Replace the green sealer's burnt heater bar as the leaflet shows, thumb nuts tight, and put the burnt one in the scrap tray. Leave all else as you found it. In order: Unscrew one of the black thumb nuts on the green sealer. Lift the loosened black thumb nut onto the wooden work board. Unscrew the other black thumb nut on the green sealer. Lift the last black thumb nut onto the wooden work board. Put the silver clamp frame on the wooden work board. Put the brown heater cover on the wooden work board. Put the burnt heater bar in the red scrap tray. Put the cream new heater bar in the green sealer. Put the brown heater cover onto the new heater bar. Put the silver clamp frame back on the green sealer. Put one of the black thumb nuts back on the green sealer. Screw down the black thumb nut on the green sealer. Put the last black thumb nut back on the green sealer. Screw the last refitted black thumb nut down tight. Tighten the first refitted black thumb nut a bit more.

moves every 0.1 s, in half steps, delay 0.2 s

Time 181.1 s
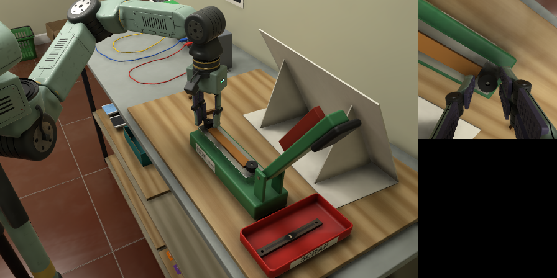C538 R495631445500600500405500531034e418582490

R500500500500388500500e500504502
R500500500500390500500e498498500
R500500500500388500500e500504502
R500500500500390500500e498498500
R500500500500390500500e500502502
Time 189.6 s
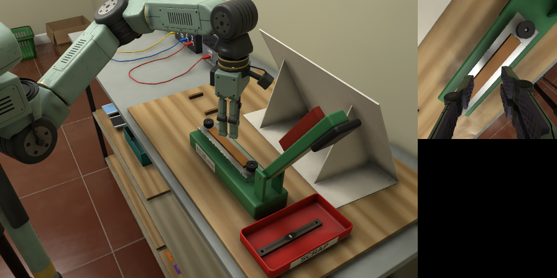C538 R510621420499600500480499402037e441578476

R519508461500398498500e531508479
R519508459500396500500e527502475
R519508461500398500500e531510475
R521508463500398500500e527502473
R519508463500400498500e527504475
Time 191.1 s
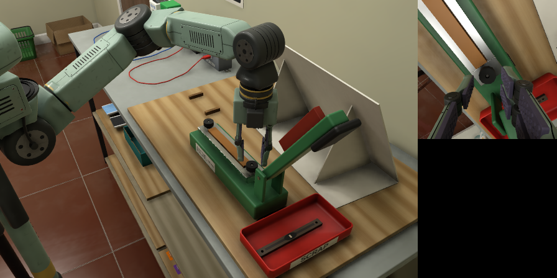C538 R519627402500600500599499489037e455580465

R500520500
R500508500
R500502500
hold
hold
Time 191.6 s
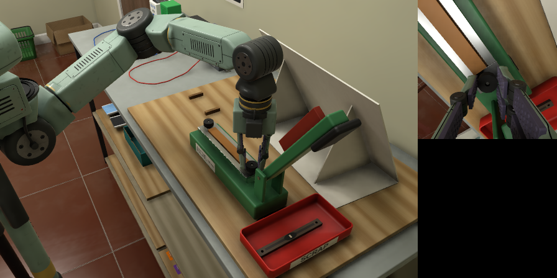C538 R519632402500600500599500489026e455582465

hold
hold
R500500500500544500504
R500500500500588500500
R500500500500608500500
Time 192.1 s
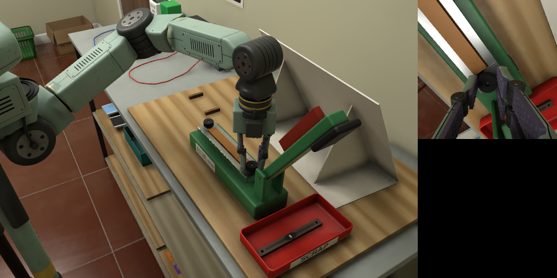C538 R519632402500600500598500479025e456583466

R500500500500608500500
R500500500500610500500
R500500500500606500500e512532502
R500500498500606500500
R500500498500608500500e504510500
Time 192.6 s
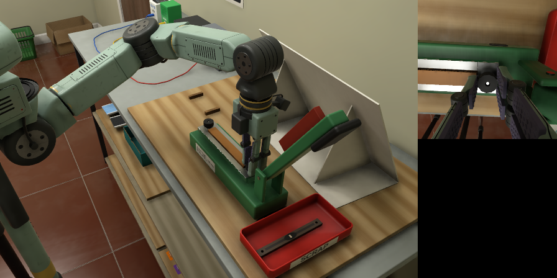C538 R519632402500600500537500407025e458590466

R500500500500608500500e500494498
R500500500500608500500
R500500500500608500500e500496498
R500500500500610500500e498490498
R500500500500610500500
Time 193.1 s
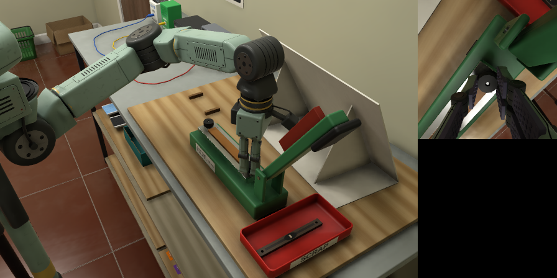C538 R519632402500600500444500417025e459591466

R500500500500606500500
R500500500500606500500e498496500
R500500500500610500500
R500500500500610500500
R500500500500606500500e498490498
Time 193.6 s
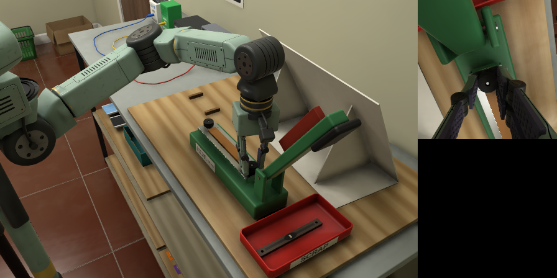C538 R519632402500600500400500500025e459591466

R500500500500582500500
R500500500500554500500
R500500500500538500500
R500500500500536500500
R500500500500538500500
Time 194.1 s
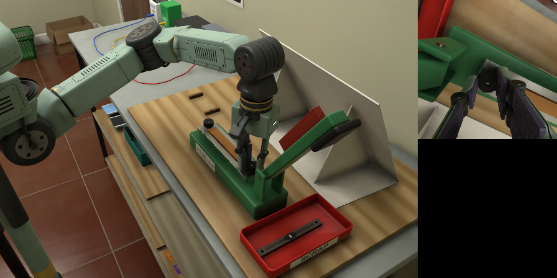C538 R519632402500600500420500560025e459591466

R500500500500538500500
R500500500500536500500
R500500500500536500500
R500500502500538500500e494490502
R500500500500496500500e500500500
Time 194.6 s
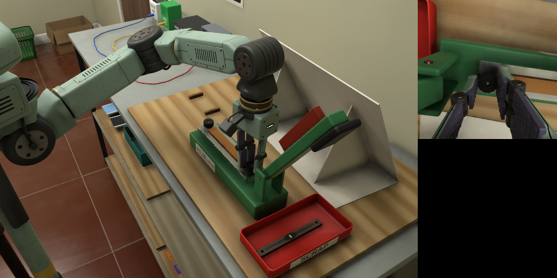C538 R519632402500600500443500582025e460593466

hold
hold
hold
hold
R500500500500530500500e492478500
R500500500500562500500
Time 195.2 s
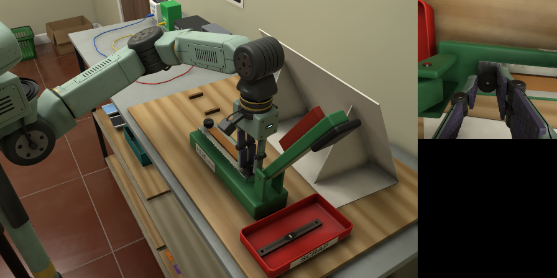C538 R519632402500600500443500582025e460593466

R500500500500574500500
R500500500500564500500
R500500500500540500500
hold
hold
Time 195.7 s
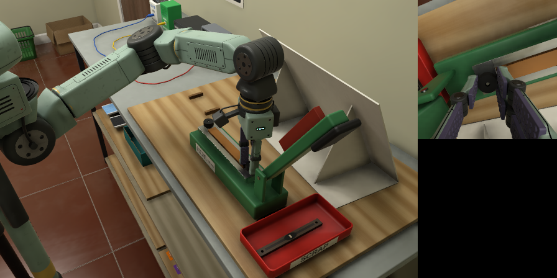C538 R519632402500600500488500599025e460592466

hold
R502500500500502500512
hold
hold
hold
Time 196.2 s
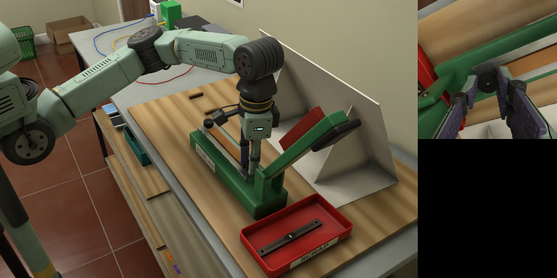C538 R519632402500600500490500599033e460593466

R500494500
R500482500
R494468498
R482460493
R465454485500500500523
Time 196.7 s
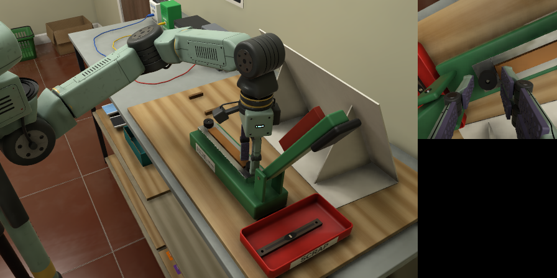C538 R519628402500600500490500599037e460591465

R447450478
R437448472
R431448470
R439458474
R451468480
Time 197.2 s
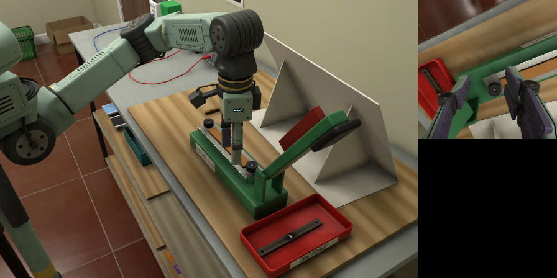C538 R505615396500600500490500599057e456583466

R467480485
R486490492
hold
hold
hold
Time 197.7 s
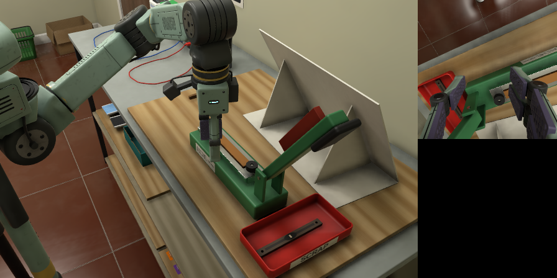C538 R498610393500600500490500599060e455580465

hold
hold
hold
hold
hold
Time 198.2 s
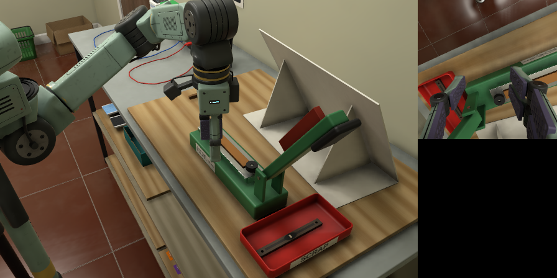C538 R498610393500600500490500599060e455580465

hold
hold
hold
hold
hold
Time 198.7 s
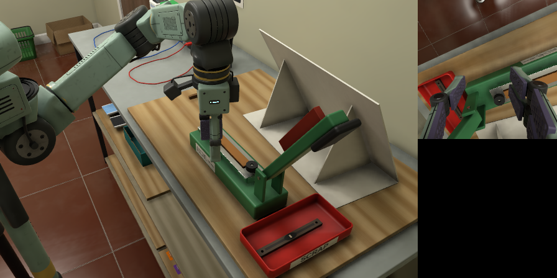C538 R498610393500600500490500599060e455580465

done
